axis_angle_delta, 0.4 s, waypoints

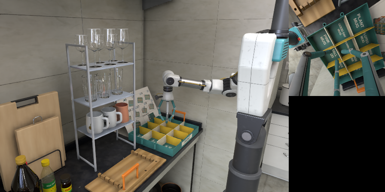R 558 -268 165, 1 0 -100, 59 -81 1, 36, tips 0 -24 200, 21 12 199, -21 12 200. Base. Camera -143 823 746, 60 -74 -31, -77 -63 1

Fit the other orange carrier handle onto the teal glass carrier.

position: -3.7 15.6 -0.4; rotation: 0.01 0.00 1.00 18.1; gripper: 3.6; index: 0.0 0.0 -0.1; middle: 0.0 0.0 0.0
base: 0.0 0.0 0.0
